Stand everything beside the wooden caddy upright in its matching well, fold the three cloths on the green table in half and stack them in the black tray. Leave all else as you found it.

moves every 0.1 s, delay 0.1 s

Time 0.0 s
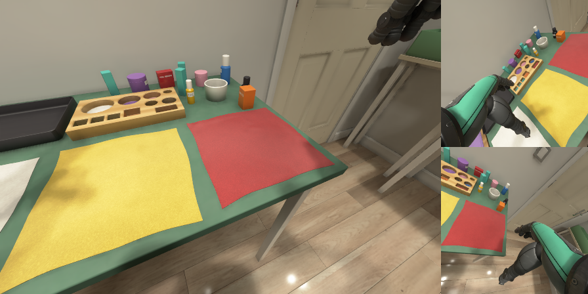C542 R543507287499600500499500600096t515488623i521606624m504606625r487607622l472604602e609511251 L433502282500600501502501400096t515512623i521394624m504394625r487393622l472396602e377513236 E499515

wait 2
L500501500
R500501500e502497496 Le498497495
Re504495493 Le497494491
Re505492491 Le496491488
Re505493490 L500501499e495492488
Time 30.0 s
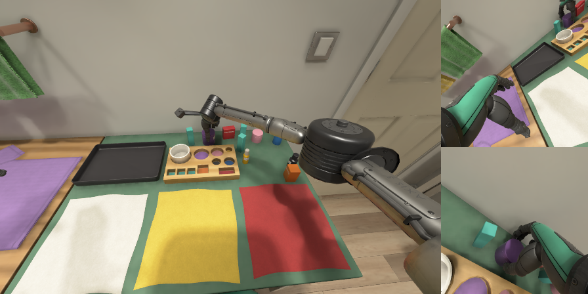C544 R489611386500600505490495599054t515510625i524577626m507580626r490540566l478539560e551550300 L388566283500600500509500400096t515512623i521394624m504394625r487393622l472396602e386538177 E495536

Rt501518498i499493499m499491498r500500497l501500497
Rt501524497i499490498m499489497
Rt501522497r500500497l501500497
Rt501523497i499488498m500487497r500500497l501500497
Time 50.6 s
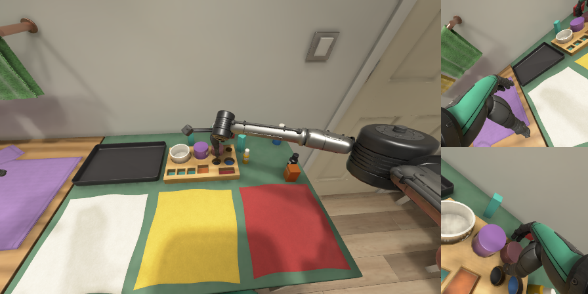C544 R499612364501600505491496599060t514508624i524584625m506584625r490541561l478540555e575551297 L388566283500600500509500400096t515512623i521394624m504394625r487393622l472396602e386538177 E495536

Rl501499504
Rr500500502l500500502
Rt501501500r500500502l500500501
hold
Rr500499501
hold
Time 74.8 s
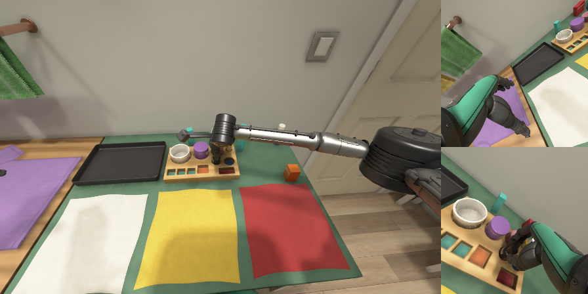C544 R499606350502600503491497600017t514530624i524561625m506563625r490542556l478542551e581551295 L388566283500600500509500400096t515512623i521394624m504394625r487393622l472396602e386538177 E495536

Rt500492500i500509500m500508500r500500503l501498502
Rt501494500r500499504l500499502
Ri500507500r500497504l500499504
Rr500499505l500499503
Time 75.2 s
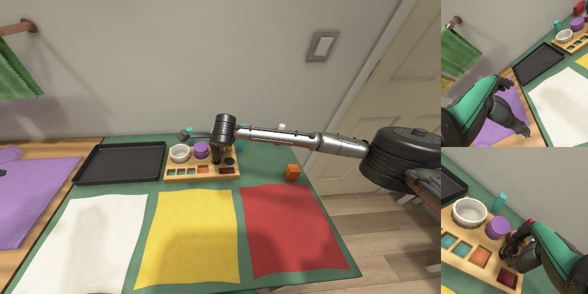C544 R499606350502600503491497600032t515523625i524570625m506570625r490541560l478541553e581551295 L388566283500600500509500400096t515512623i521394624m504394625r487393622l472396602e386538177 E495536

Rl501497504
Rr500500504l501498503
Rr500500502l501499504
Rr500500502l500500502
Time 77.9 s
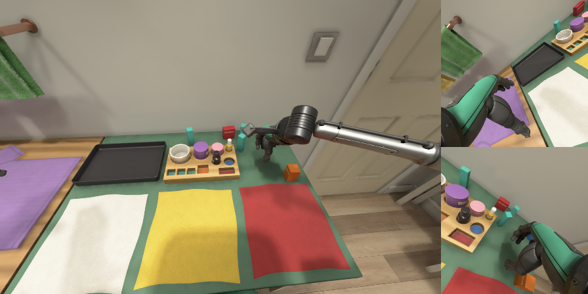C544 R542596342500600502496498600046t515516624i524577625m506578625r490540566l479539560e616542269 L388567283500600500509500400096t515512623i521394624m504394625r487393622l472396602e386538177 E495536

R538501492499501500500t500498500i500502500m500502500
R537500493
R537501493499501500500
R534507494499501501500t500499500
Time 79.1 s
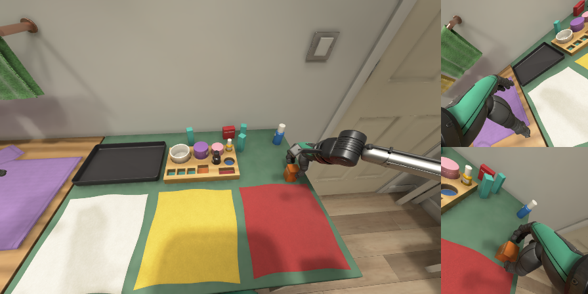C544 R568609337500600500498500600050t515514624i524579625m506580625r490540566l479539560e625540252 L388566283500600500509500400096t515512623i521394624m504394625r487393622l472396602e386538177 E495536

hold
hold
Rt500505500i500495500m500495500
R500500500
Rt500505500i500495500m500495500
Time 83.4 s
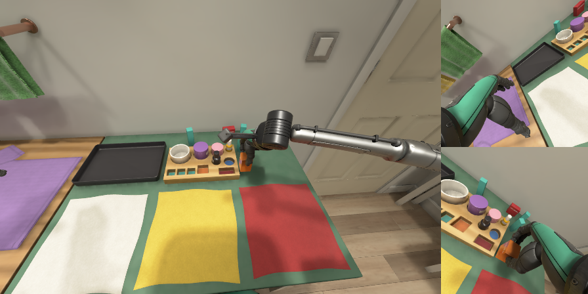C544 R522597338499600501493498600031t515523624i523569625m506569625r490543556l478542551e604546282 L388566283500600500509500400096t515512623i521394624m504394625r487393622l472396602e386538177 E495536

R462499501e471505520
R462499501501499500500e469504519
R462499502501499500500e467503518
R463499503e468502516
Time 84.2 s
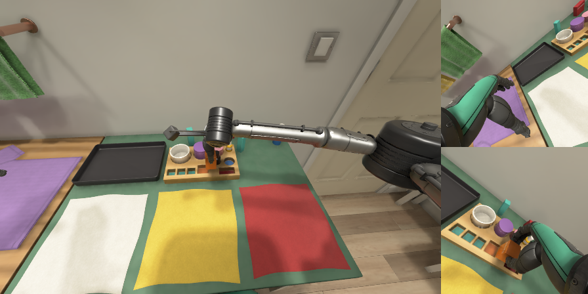C544 R493597340499600501490499599031t515523624i523569625m506569625r490543556l478542551e580548296 L388567283500600500509500400096t515512623i521394624m504394625r487393622l472396602e386538177 E495536

R487508503
R495508501
R498506501
hold
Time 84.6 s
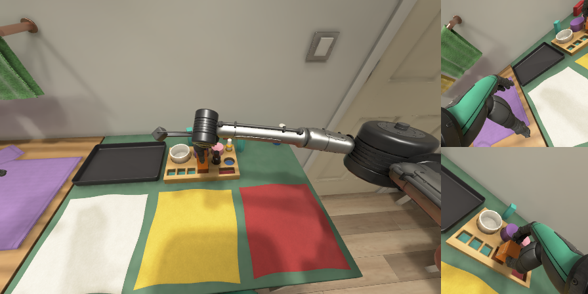C544 R487599342499600501490499599031t515523624i523569625m506569625r490543556l478542551e574550298 L388567283500600500509500400096t515512623i521394624m504394625r487393622l472396602e386538177 E495536

R500501500
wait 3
R500500499
R500502499
R501503499
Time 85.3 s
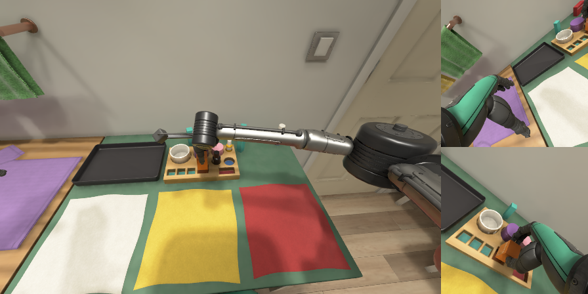C544 R487600342499600502489498599031t515523624i523569625m506569625r490543556l478542551e574551297 L388566283500600500509500400096t515512623i521394624m504394625r487393622l472396602e386538177 E495536

R501504499
R500504499
R500505499
R500505500
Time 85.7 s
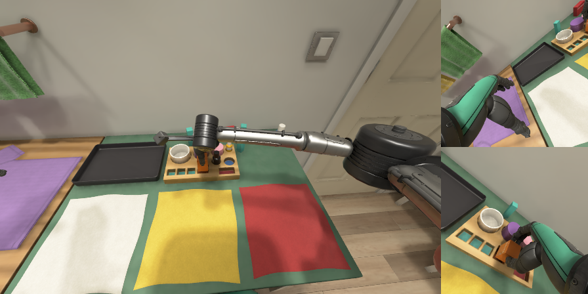C544 R487602341499600501489498599031t515523624i523569625m506569625r490543556l478542551e574551297 L388566283500600500509500400096t515512623i521394624m504394625r487393622l472396602e386538177 E495536

R500505500
R500505500
R500505500
R500505500
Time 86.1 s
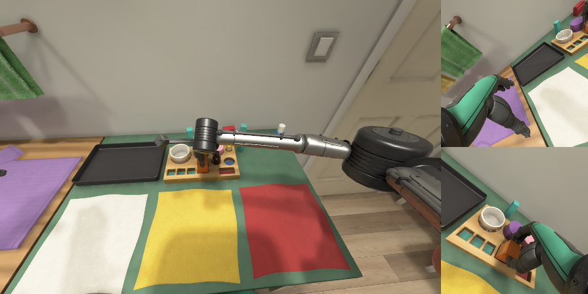C544 R487604341499600501489498599031t515523624i523569625m506569625r490543556l478542551e574552297 L388566283500600500509500400096t515512623i521394624m504394625r487393622l472396602e386538177 E495536

R500505500
R500505500
R500505500
R500505500
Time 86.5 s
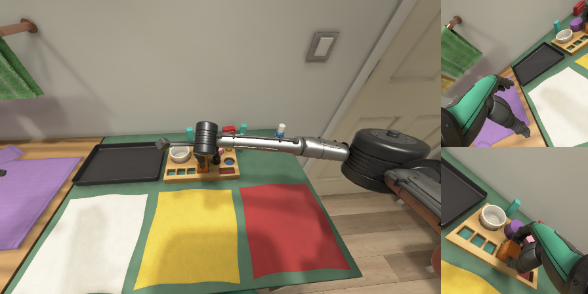C544 R487607341499600501489498599031t515523624i523569625m506569625r490543556l478542551e573553297 L388566283500600500509500400096t515512623i521394624m504394625r487393622l472396602e386538177 E495536

R500505499e500499501
R500505499
R500504500
hold
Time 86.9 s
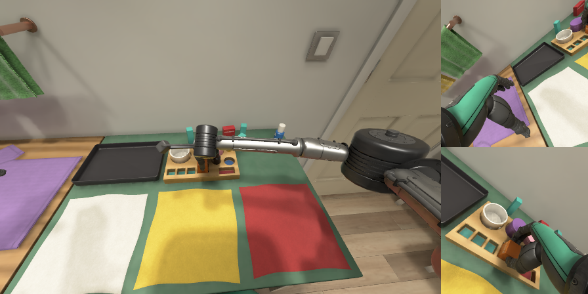C544 R487609341499600502489498599031t515523624i523569625m506569625r490543556l478542551e573553297 L388566283500600500509500400096t515512623i521394624m504394625r487393622l472396602e386538177 E495536

R500499500
hold
R500500500
hold
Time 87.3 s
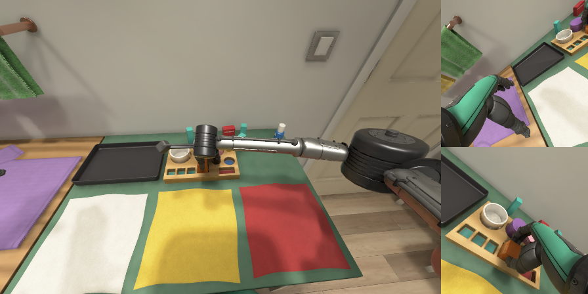C544 R487608341499600501489498599031t515523624i523569625m506569625r490543556l478542551e573553297 L388566283500600500509500400096t515512623i521394624m504394625r487393622l472396602e386538177 E495536

hold
hold
R501500500t502513498i500494499m499493498
Rt500504500i500498500m500498500
Rt500499500i500501500m500501500
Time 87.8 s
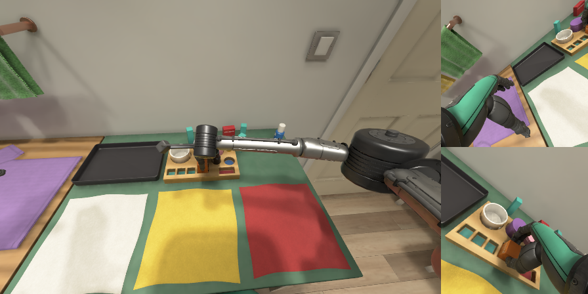C544 R487608341499600502489498599032t515522625i524570625m506570626r490543556l478542551e573553297 L388566283500600500509500400096t515512623i521394624m504394625r487393622l472396602e386538177 E495536

Rt499499500i500501500m500501500
Rt500498500i500502500m500502500
Rt500498500i500502500m500502500
Rt500494500i500506500m500507500r500499502l500499501
Ri500506500m500507500r500498504l500499503
Ri500505500r500496505l501498506
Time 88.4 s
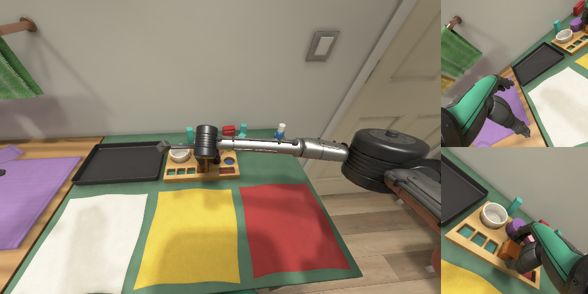C544 R487609341499600501489498599039t515519625i524573625m506573626r490543556l478541551e573553297 L388566283500600500509500400096t515512623i521394624m504394625r487393622l472396602e386538177 E495536

Rr500498506
Rr500500504l500500502
Rr500501503l500500502
Rr500500502
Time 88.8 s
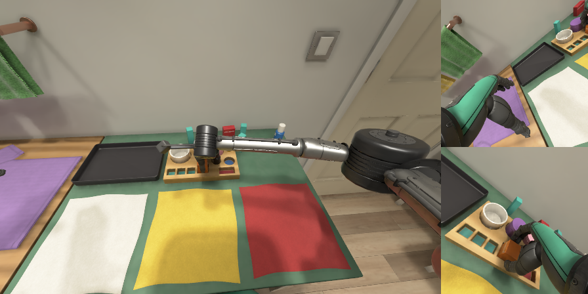C544 R487608341499600501489498599048t515515625i524578625m506579626r490540563l478540556e573553297 L388566283500600500509500400096t515512623i521394624m504394625r487393622l472396602e386538177 E495536

Rr500500502
Rr500500502l500500502
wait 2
R500498500l501500501
R500495500
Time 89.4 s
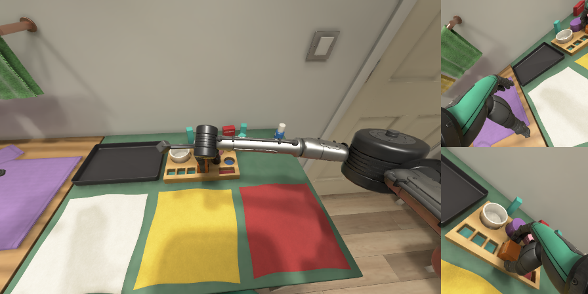C544 R487608341499600501489498599048t515515625i524578625m506579626r490541566l478540559e573553297 L388566283500600500509500400096t515512623i521394624m504394625r487393622l472396602e386538177 E495536

R500490500
R500486500
R500481500
R500477501
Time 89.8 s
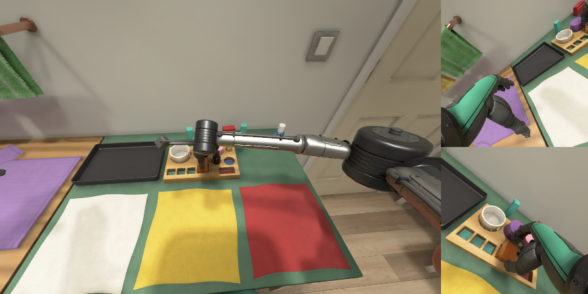C544 R487604341499600502490498599048t515515625i524578625m506579626r490541566l479539560e574552297 L388566283500600500509500400096t515512623i521394624m504394625r487393622l472396602e386538177 E495536

R498473505500499500500
R495473510500497500500t500501500m500499500
R492481519501496499500e491488505
R489491526501495499500t500502500i500499500e487491505
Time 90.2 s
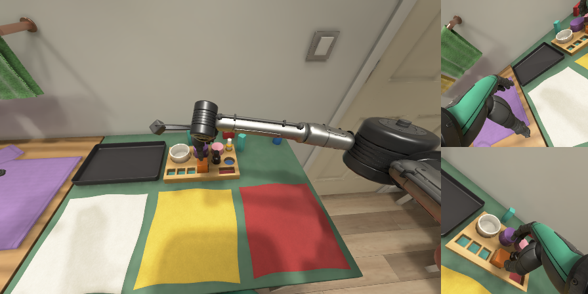C544 R485594345499600502486498599047t515515625i524578625m506578626r490541566l479539560e572547299 L388566283500600500509500400096t515512623i521394624m504394625r487393622l472396602e386538177 E495536

R486497530501494500500t500501500e485495504
R486498531501493501500m500499500e484498503
R486499531502493501500t500501500i500499500e483498503
R486500531502493501500
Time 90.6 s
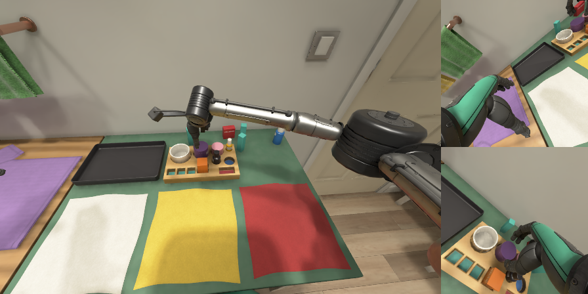C544 R481593356499600503479497598046t515516625i524577625m506577626r490541566l479539560e567546300 L388566283500600500509500400096t515512623i521394624m504394625r487393622l472396602e386538177 E495536

R486500531502493500500t500505499i500497500m500497499r500500499l500500499
R486500532502494500500t500501500i500499500m500499500r500499500l500499500
R486500531502494501500i500499500m500499500
R486501531502494501500t499500500i500499500
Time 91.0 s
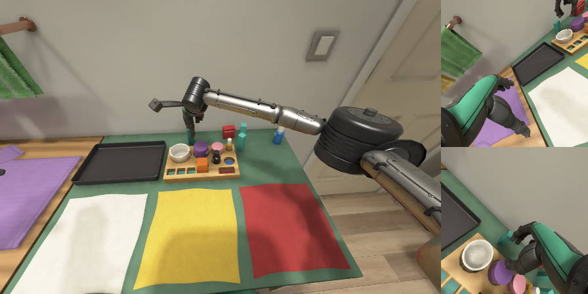C544 R475593369499600504470496595041t515519624i524575625m506576625r490540566l479539559e558545301 L388566283500600500509500400096t515512623i521394624m504394625r487393622l472396602e386538177 E495536

R487504529502494501500t500501500m500499500
R488509527502494500500r500501500
R492516519
R495521510501498501500
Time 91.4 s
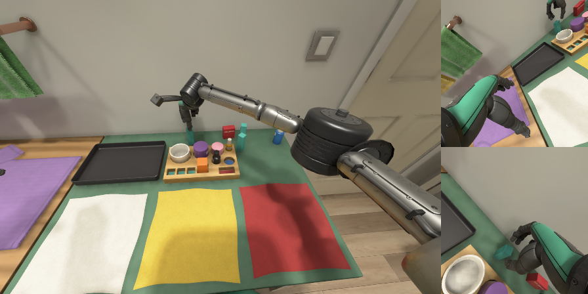C544 R470595380498600506462494592040t515519625i524575625m506575625r490540566l479538560e547545300 L388566283500600500509500400096t515512623i521394624m504394625r487393622l472396602e386538177 E495536

R498521504501499501500
R500517501
R500512500
R500507500
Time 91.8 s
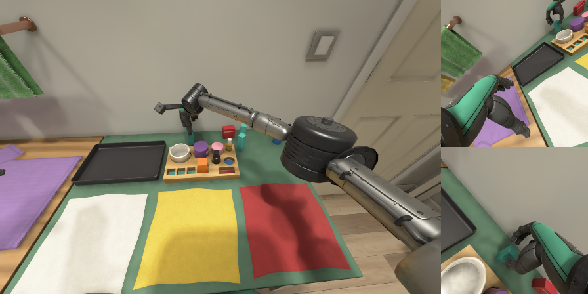C544 R470603382497600506461493592040t515519625i524575625m506575625r490540566l479538560e542549299 L388566283500600500509500400096t515512623i521394624m504394625r487393622l472396602e386538177 E495536

hold
R500501499
hold
hold
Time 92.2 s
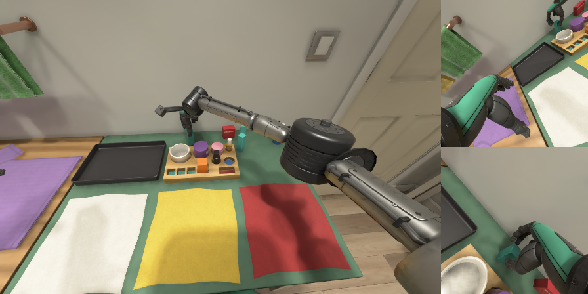C544 R470604381497600506461493592040t515519625i524575625m506575625r490540566l479538560e542550298 L388566283500600500509500400096t515512623i521394624m504394625r487393622l472396602e386538177 E495536

hold
R502500501
R504500502
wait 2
R500499500
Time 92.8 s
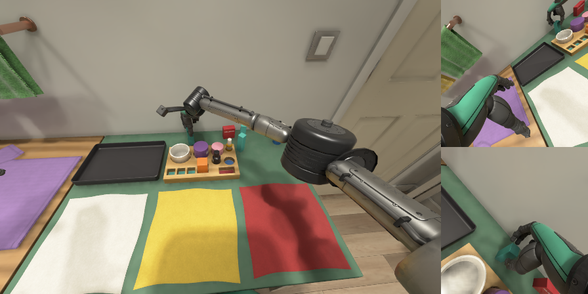C544 R471604382497600506461493592040t515519625i524575625m506575625r490540566l479538560e543550299 L388566283500600500509500400096t515512623i521394624m504394625r487393622l472396602e386538177 E495536

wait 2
Rt500505500i500495500m500495500
hold
Rt500505500i500495500m500495500
Rt500505500i500495500m500495500
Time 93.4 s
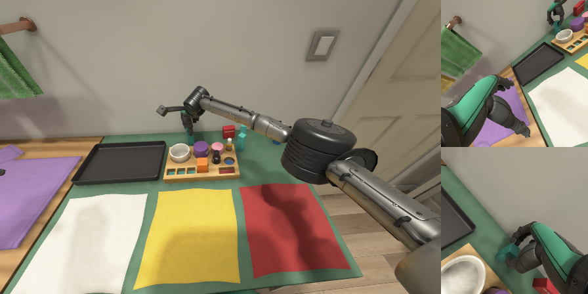C544 R471604382497600506461493592031t515524625i524570625m506570625r490540566l479538560e543550299 L388566283500600500509500400096t515512623i521394624m504394625r487393622l472396602e386538177 E495536

Rt500505500i500495500m500495500
Rt500505500i500495500m500495500
Rt500505500i500494500m500495500
Rt500500499i500499500m500497500
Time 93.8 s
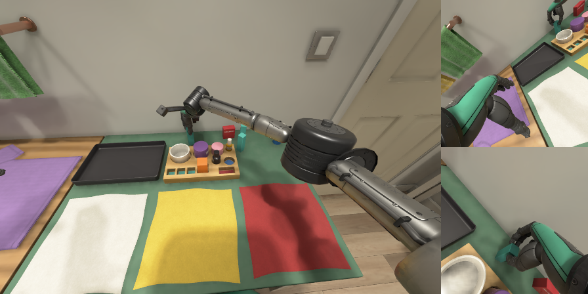C544 R471604382497600506461493592023t515527625i524565626m506565626r490540566l479538560e543550299 L388566283500600500509500400096t515512623i521394624m504394625r487393622l472396602e386538177 E495536

Rt500507498i499497499m500497499r500500499l500501499
Rt501515496i499494498m500495497r500500497l501500498
Rt502520494i499492497m500493496l501500497
Rt502518495r500500497l501500497
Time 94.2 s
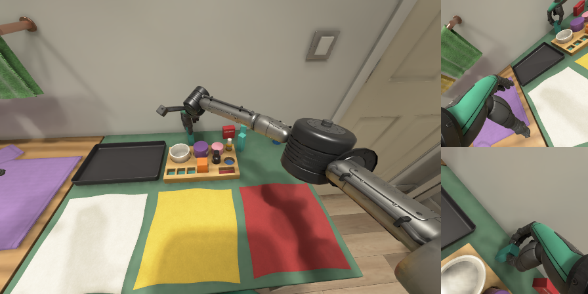C544 R471604382497600506461493592020t515529624i524564626m506564625r490540564l479539558e543550299 L388566283500600500509500400096t515512623i521394624m504394625r487393622l472396602e386538177 E495536

Rt502518495i499491497m499492497r500500497
Rr500500497l501500497
Rr500500497
hold
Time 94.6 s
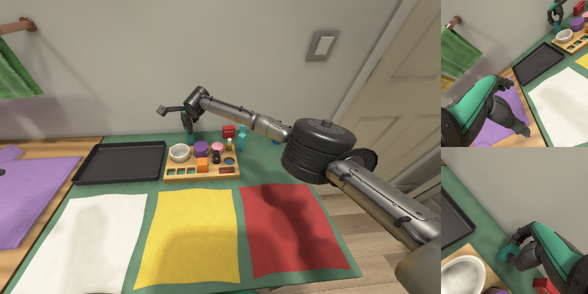C544 R471604382497600506461493592020t515529624i524564625m506564625r490540561l480539555e543550299 L388566283500600500509500400096t515512623i521394624m504394625r487393622l472396602e386538177 E495536

Rr500501497l500501498
hold
hold
R500497500r499501498l500501499
R500495500
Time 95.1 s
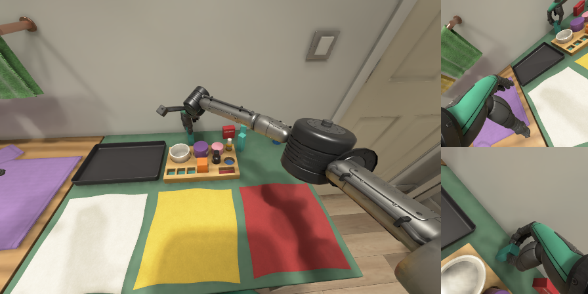C544 R471604382497600506461493592020t515529624i524564625m506564625r491541558l479540552e543550299 L388566283500600500509500400096t515512623i521394624m504394625r487393622l472396602e386538177 E495536

R501490500e502492502
R501485499r500501499l500501499
R501478500
R500474500
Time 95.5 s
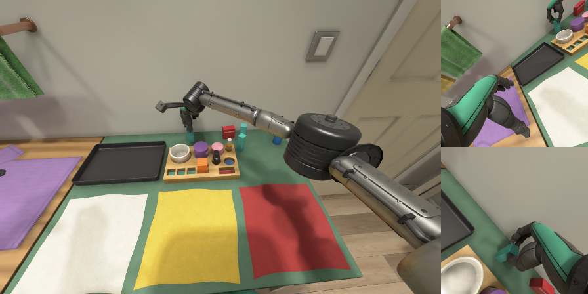C544 R471598382497600506461493592020t515529624i524564625m506564625r490542556l478542551e544547299 L388566283500600500509500400096t515512623i521394624m504394625r487393622l472396602e386538177 E495536

R500469499
R500466497
R502471488500502499500
R504477478500505500500
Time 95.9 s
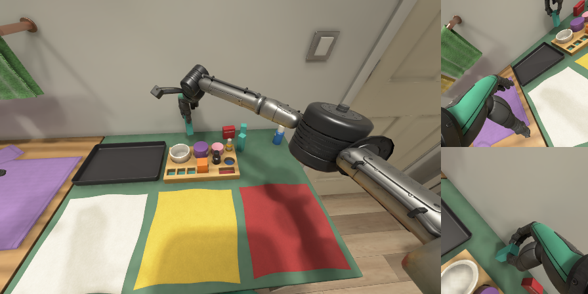C544 R471587381497600507461493592020t515529624i524564625m506564625r490542556l478542551e546543300 L388566283500600500509500400096t515512623i521394624m504394625r487393622l472396602e386538177 E495536

R505488469499507500500e524494503
R506495465499508500500
R505500463499507500500
R505501463499507500500
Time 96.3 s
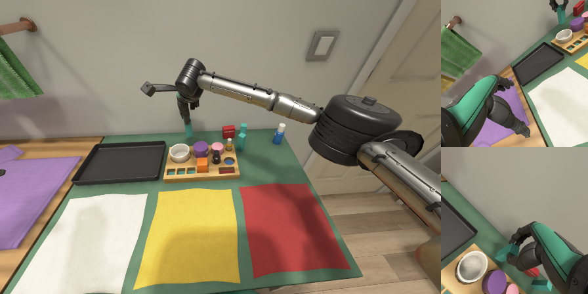C544 R472583369498600507470493595020t515529624i524564625m506564625r490542556l478542551e554540301 L388566283500600500509500400096t515512623i521394624m504394625r487393622l472396602e386538177 E495536

R505501463499508500500
R505501462499508499500
R505501462498508499500e509499499
R505501463498507500500e506498500
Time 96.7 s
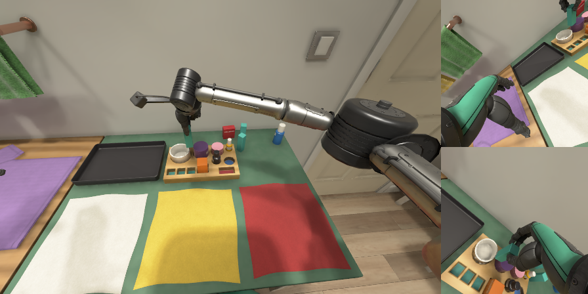C544 R475583352498600506482494598020t515529624i524564625m506564625r490542556l478542551e562542301 L388566283500600500509500400096t515512623i521394624m504394625r487393622l472396602e386538177 E495536

R505503464499508500500
R505508466499507500500
R503515475499505499500
R502522487
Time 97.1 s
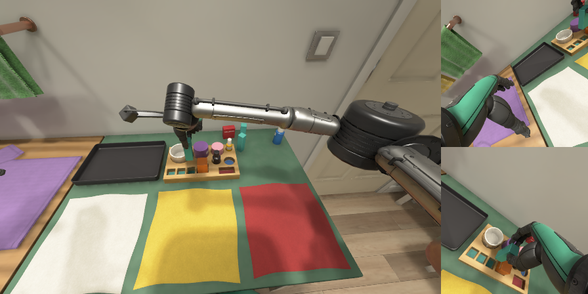C544 R476585340498600506491494599020t515529624i524564625m506564625r490542556l478542551e564543301 L388566283500600500509500400096t515512623i521394624m504394625r487393622l472396602e386538177 E495536

R500523495
R500519499
R500513499
R500508500
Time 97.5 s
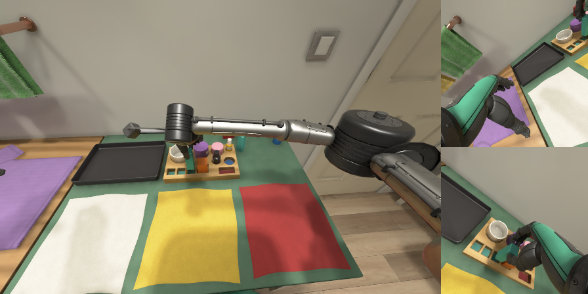C544 R476593338499600505491495599020t515529624i524564625m506564625r490542556l478542551e564546300 L388566283500600500509500400096t515512623i521394624m504394625r487393622l472396602e386538177 E495536

hold
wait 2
R500500500
R500501500500500501500
R500502500
